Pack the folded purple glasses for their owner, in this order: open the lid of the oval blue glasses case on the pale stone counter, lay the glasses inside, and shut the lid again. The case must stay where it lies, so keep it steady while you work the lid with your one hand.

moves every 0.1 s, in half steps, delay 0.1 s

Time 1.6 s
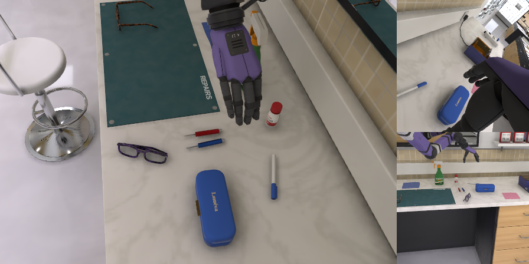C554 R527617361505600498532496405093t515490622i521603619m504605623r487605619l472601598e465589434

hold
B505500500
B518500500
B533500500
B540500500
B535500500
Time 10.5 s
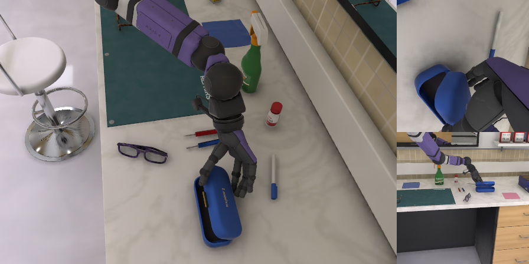C554 R520664336463556426578562508082t515498622i521596621m504595623r488595620l472596601e459597419

hold
Rl500498501
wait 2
R506478501505500485500
R513458500511500468500t500504500i500487502m500496500r500497500l500501500
R504452495515498454500t500512500i500486502m500488500r500489500l500495502
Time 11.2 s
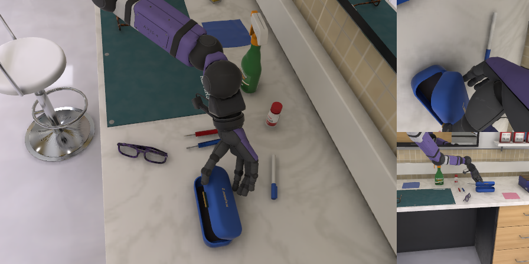C554 R522661336470562428584553510078t515501622i521592622m504594623r488594620l472594602e455601420

R495460491515498450500i500489501m500488500l500494502
R479472488516498448500t500510500m500488500r500490500l500492503
R471484486516498448500t500506500m500495500r500496500l500494502
R463494485517496446500t500505500i500497500m500495500r500496500l500494502
R459498483518496442500t500498500i500499500m500499500r500496500
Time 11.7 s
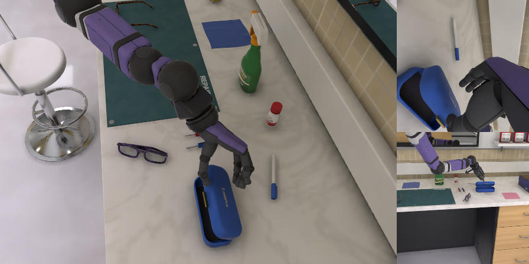C554 R519654334498577436598516516051t515514622i521581623m504580623r488582620l472585606e438609418

R458498482522496440500t500500499i500496500m500496500l501496501
R459498483523496438500t500501500i500498500m500499500
R468504483521496441500t500504500i500496500m500497500r500497500l500496501
R484514482517496450500
R499518479513496459500t500504500
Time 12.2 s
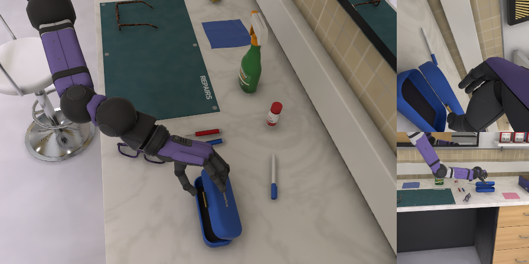C554 R512655330542576451591461517044t515517622i521576623m504576623r488577620l472578607e423609410

R507518486508498473500t500501500i500498500
R505514489506500483500t500505499i500496500m500498500
Rt500502500i500501500m501500500
Ri500502500
Ri500502500m500501500
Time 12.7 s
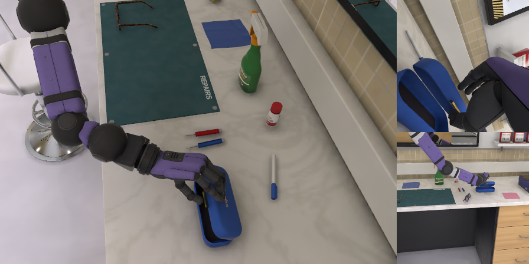C554 R513658327553572454584448515039t515520622i521575623m504575623r488576620l472577607e424605403

hold
Rt500502500i500497500m500498500r500497500l500498500
R502502501m500499500r500494500l500495500
R502504501t500508498i500495499m500497499r500493500l500493500
R500504500t499505500i500494500m500495500l500493500
Rr500493500l500492500
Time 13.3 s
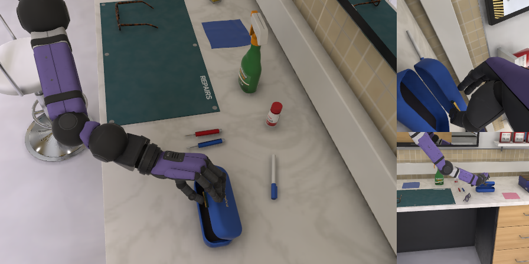C554 R514658328553572454584448515030t515526621i521570623m504572623r488569620l472570607e424604403

Rt500502500i500497500m500496500r500494500l501493500
Rt500498500i500501500m500495500r500493499l501495500
Rm500495500r500493499l500497500
Rm500495500r500494500l500497500
Rm500495500r500496500
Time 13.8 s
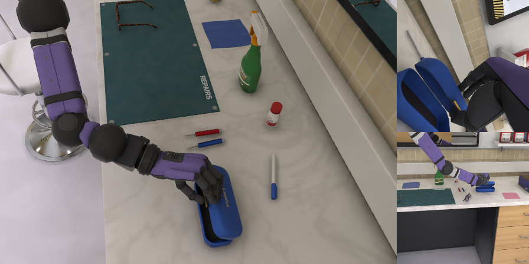C554 R513658327553572454584448515028t515524622i521569623m504565623r488559619l472562607e424604403

Rm500495500r500496500l500498500
Rt500504500i500497500m500500499r500503500l500501500
Rt501510498i500495499m500500499
Rt501514497i500493499m500499499
Ri500493499m500496499
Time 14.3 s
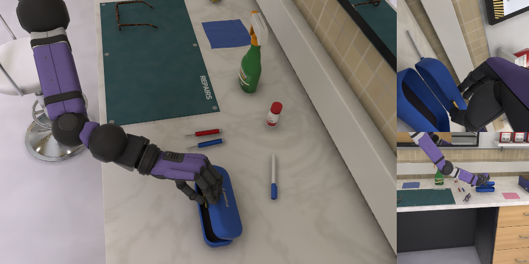C554 R513658327553572454584448515025t515526622i521567623m504564623r488560619l472562607e424604403

Rt501512497i500492499m500494498r500499500l500499500
Ri499491498m500493498r500498500l500498500
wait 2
R504498500499500506500
R510496502498500513500
R518492504496500518500
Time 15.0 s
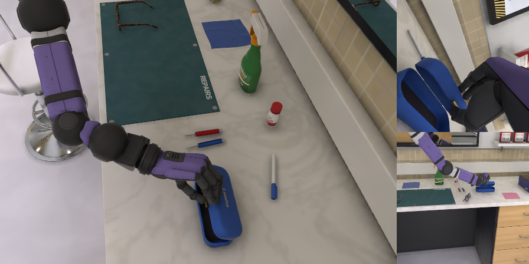C554 R514658328550573454586451516023t515526622i520566623m504563623r488559619l472560607e425605404

R521490503495500524500
R524488505495500529500t500513496i500493499
R527488504494500531500
R527490504494500532500
R529490505495500535500
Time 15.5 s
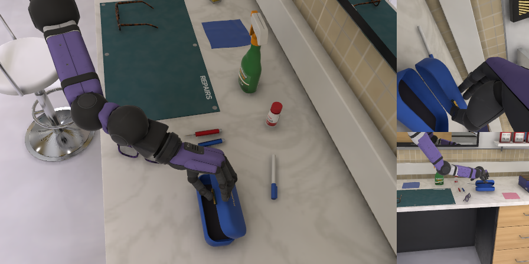C554 R519656328531581450595474518023t515527622i521567623m504563623r488559619l472560607e430606407

R531492506494500537500
R531494506493500539500
R531498506492500540500
R531500506494500541500
R531502506494502541500
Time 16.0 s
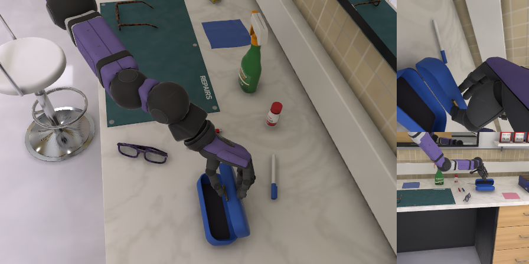C554 R525655329507584446598504518023t515527622i521567623m504563623r488558619l472560607e438603407

R529504505492502540500
R522504506494500532500
R514504504496500522500t500509498i500494499m501496499
Rt500503500i500498500m500499500
Rt500499500i500501500m500501500r500501500l500501500
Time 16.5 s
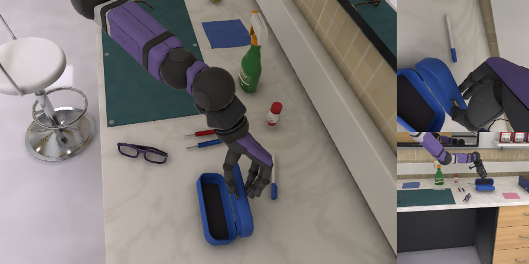C554 R531655330484580442594531517024t515526622i521567623m504563623r488559619l472560607e453595408

R497502501t500498500i500503500m500502500r500503500l500502500
Rt500497500i500504500m500503500r500504500l500504500
Rt500496500i500505500m500504500r500505500l500505500
Rt500495500i500505500m500508500r500509500l500509500
Rt500498500r500509500l501508500
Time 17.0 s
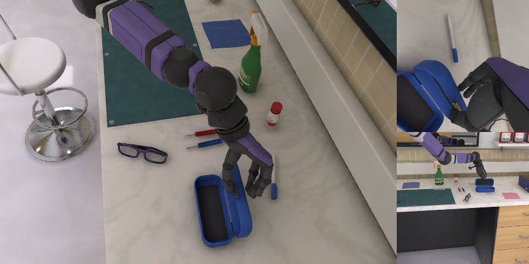C554 R530655331484580442593531517034t514521622i521572624m504569623r488565620l472567607e453595408

Rt501500500i500501500r500508500
hold
Rt500501500
Rt500501500l500501500
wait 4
Rl500501500
hold
hold
R500498500
R500488500l500501500e501486498
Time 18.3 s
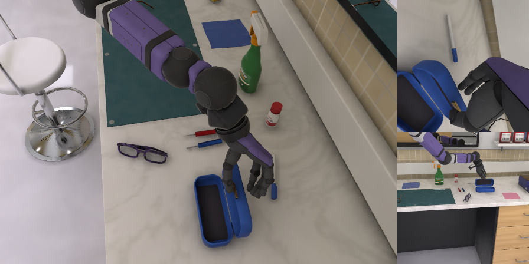C554 R530655330484580442593531517037t515522622i521573624m504573623r488573620l473573607e453595408

R500472500e501470498
R501458498e501456498
R500448500l500501500e500454500
R500442500e500454500
R500446500e500454500
